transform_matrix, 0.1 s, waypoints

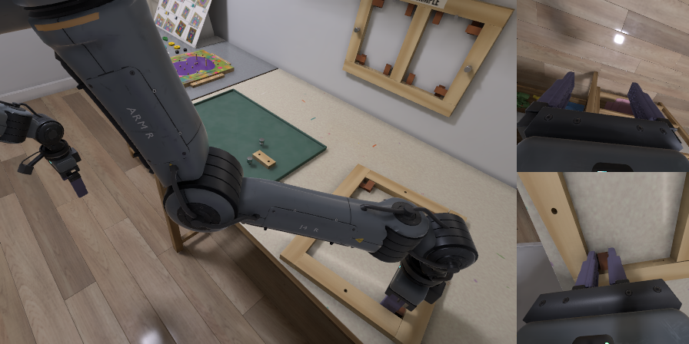R 320 -619 820, 0 0 -100, 100 2 0, 21. L 61 269 694, 0 0 -100, 0 100 0, 94. Base. Camera -62 -555 1395, 57 44 -69, 66 -75 6
right matrix: -0.017 1.000 -0.004 0.320 1.000 0.017 0.000 -0.619 0.000 -0.004 -1.000 0.820; gripper: 0.021
left matrix: -1.000 0.000 0.000 0.061 0.000 1.000 0.000 0.269 0.000 0.000 -1.000 0.694; gripper: 0.094
base: 0.000 0.000 0.000

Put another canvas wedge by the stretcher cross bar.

right matrix: -0.018 1.000 -0.004 0.321 1.000 0.018 0.000 -0.610 0.000 -0.004 -1.000 0.842
